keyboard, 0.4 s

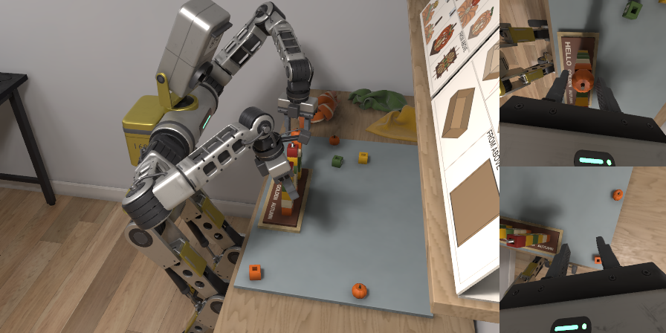R 69 752 941, 36 93 8, 21 1 -98, 47. L 114 825 1299, 0 100 0, 91 0 -41, 48. Base. Camera 1027, -2 59 81, 100 4 0

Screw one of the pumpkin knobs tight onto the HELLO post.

L> q1 x40
